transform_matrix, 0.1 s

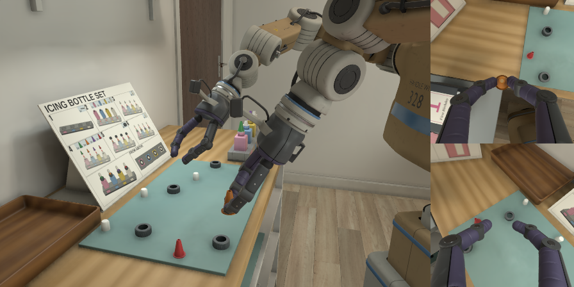R 640 -22 183, 61 36 -71, 51 -86 0, 31, tips 0 -24 146, 0 23 147. L 562 200 183, 54 -9 -84, -17 -99 -1, 12, tips 0 14 146, 0 -14 146. Base. Camera 628 666 425, -8 -95 -30, -100 9 0
right matrix: 0.609 0.507 0.610 0.640 0.359 -0.862 0.359 -0.022 0.707 0.000 -0.707 0.183; gripper: 0.031; thumb: 0.000 -0.024 0.146; index: 0.000 0.023 0.147
left matrix: 0.826 -0.168 0.538 0.562 -0.144 -0.986 -0.086 0.200 0.545 -0.006 -0.839 0.183; gripper: 0.012; thumb: 0.000 0.014 0.146; index: 0.000 -0.014 0.146
base: 0.000 0.000 0.000

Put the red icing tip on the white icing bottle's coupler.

right matrix: 0.608 0.507 0.611 0.639 0.359 -0.862 0.358 -0.021 0.708 0.001 -0.706 0.184; gripper: 0.030; index: 0.000 0.023 0.146
left matrix: 0.826 -0.168 0.538 0.562 -0.144 -0.986 -0.087 0.201 0.545 -0.005 -0.838 0.183; gripper: 0.000; thumb: 0.000 0.011 0.145; index: 0.000 -0.008 0.144
base: 0.008 0.011 0.089
